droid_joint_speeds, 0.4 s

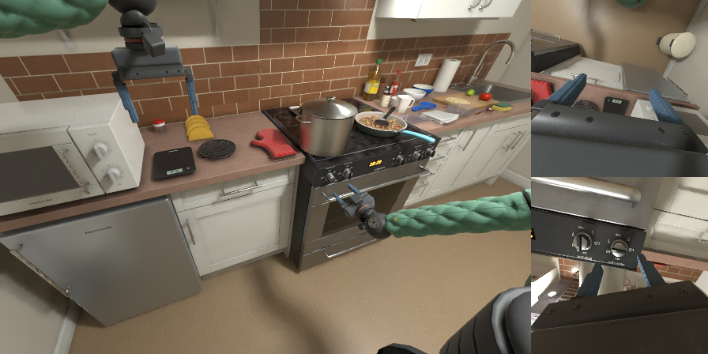R joints 86 86 -131 117 -56 -52 114, 657 -580 854, 100 -5 -8, 2 92 -40, 62. L joints 112 31 -86 109 113 -98 81, 642 5 1280, 0 0 -100, 0 100 0, 110. Torso joints 681. Camera 142 -36 1453, 74 -28 -61, -36 -93 0

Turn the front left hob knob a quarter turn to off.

[-0.23, -0.04, 0.18, -0.10, -0.31, -0.08, 0.22, 0.44, 0.00, 0.00, 0.00, 0.00, 0.00, 0.00, 0.00, 0.00, 0.000]
